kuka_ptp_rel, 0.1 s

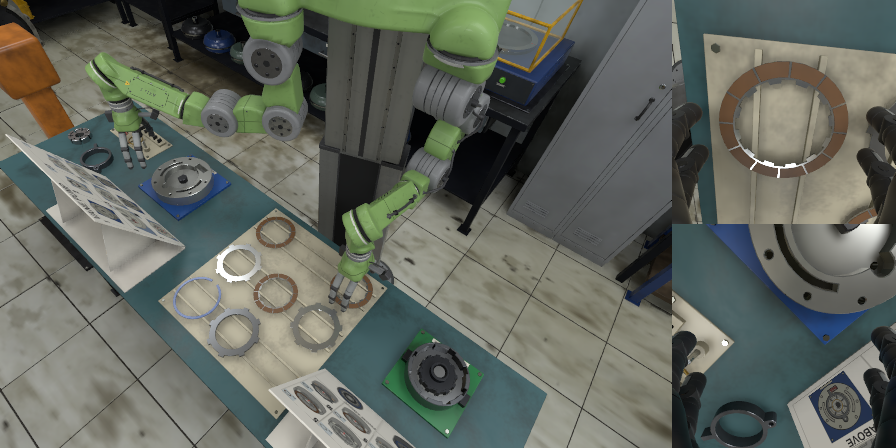R joints 81 -6 76 41 124 143 17, 153 -644 110, 0 0 -100, 89 45 0, 126, tips 18 -74 147, 18 74 147, -18 74 147, -18 -74 147. L joints -20 -51 72 86 128 137 -48, 330 109 36, 0 1 -100, 96 -28 0, 123, tips 19 70 146, 18 -70 147, -18 -70 146, -18 69 146. Torso joints 780. Base. Camera 827 187 917, -60 -17 -78, -33 94 5

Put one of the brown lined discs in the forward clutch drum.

L: PTP_REL {A1 -0.21, A2 0.82, A3 -1.51, A4 -0.08, A5 0.93, A6 -1.36, A7 1.14}
L: GRIP(123.2)
